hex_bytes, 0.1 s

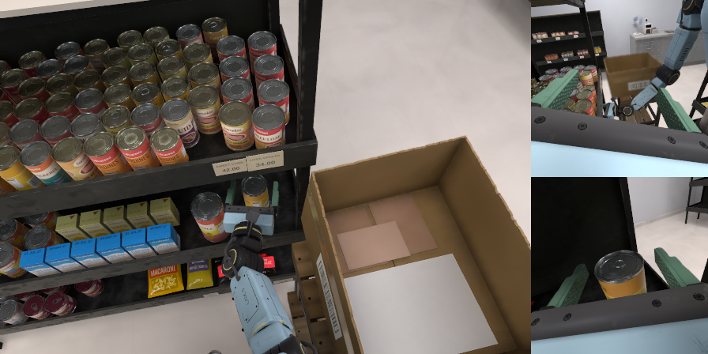R -77 778 452, 9 11 99, 100 -1 -9, 95. L -441 357 255, 100 7 3, 1 31 -95, 110. Camera 1675, -5 85 52, 100 6 0

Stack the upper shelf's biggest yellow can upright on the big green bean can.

7FF805782800800800233800800800800800800000
